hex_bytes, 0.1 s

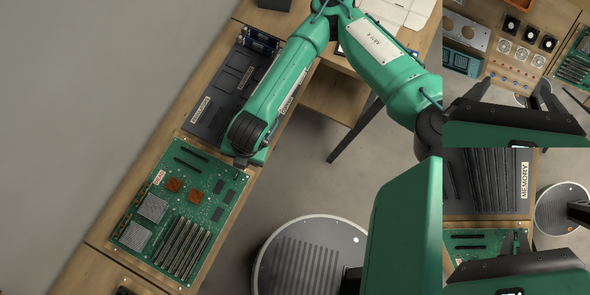R 55 931 304, 0 100 0, 95 0 -33, 12. L -172 757 -196, 0 100 0, 27 0 96, 110. Base. Camera 981, 0 94 35, 100 0 0

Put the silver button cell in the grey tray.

7917F68227FA80589CE45800800800800800800000800800800
